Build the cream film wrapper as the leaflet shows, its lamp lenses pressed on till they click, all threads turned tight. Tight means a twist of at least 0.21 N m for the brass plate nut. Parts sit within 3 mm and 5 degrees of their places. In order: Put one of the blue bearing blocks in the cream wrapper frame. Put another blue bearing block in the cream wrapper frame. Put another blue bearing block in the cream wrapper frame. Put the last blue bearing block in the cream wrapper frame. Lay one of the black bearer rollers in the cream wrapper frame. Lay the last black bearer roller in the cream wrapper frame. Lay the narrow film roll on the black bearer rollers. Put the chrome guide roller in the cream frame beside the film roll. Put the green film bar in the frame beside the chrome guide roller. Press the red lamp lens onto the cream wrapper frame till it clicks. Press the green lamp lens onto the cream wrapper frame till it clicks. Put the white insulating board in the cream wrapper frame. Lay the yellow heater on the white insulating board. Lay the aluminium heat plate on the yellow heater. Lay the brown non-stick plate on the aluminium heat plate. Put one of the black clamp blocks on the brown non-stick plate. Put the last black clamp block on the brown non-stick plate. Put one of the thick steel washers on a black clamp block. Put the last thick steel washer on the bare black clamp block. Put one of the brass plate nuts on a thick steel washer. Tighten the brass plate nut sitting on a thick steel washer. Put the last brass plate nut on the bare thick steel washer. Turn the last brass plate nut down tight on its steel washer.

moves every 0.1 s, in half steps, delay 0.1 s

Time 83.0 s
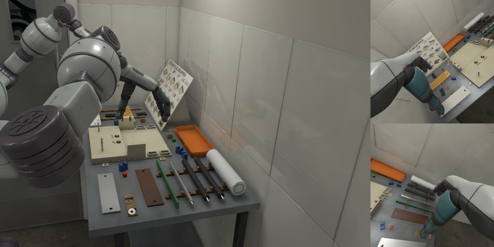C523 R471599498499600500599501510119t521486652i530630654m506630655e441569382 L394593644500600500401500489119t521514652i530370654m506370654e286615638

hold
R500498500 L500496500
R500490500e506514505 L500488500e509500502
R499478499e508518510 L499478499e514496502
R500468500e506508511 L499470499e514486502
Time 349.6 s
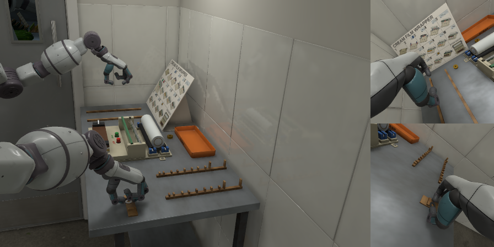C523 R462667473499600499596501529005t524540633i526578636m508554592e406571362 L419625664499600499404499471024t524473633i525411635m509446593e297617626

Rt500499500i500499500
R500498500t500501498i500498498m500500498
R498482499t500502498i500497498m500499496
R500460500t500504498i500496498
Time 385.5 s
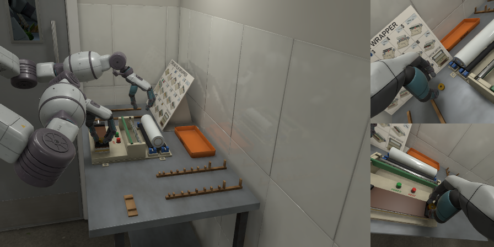C523 R424645548500600501600500505015t518539652i534573654m508575654e418605434 L452647646499600499400499497040t521472653i534412654m509412654e316607632

Rt510522493i497488495m500487494 L501502498
Rt503509498i499495498m500495498 L502520497
Rt499500500i501500500m500501500 L504542493
Rt499500500i500501500 L507550492
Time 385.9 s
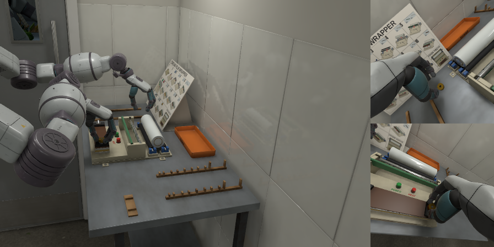C523 R424645548500600501600500505016t519538652i535573654m508575654e418605434 L452650645499600499400499497040t521472653i534412654m509412654e316608631

Rt499500500 L507546492
R498500499t500500499i499501500m500501500 L503540495
R498498499t500499499i499502500m500503500 L502534497
R498470499499500502500t501495500i500508500m500507500 L500528500
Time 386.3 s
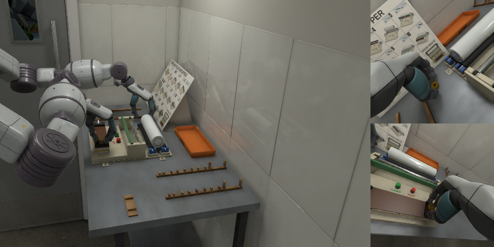C523 R424645548500600501600500504020t518536652i535576655m508577654e418605434 L454659644499600499400499497040t521472653i534412654m509412654e316611628

R500442496t502498501i499505500m500503500 L500524500t500499500m500501500
R519440472497496501500t502496501i499506500m501504500e520468474 L500514500t500496500i500504500m500505500
R540460443497490501500t502495500i499506500m501506500e520462430
R557478422500488500500t501495500i500506500m501507500e513462399 L501500498t500496500i500504500m500505500
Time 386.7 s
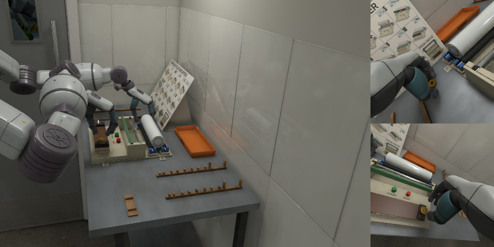C523 R427635544500600499600500506031t520532653i534583655m509582654e420601433 L454664644499600499400499497035t522470653i534414654m509415654e317613627

R563494412500486500500t501497500e502466385 Lt500497500i500504500m500505500
R566498411499486502500e494466383 Lt500497500i500504500m500505500
R566500411499486502500e489464385 Lt500497500i500504500m500505500
R565498413502486501500e484462389 Lt500497500i500504500m500505500
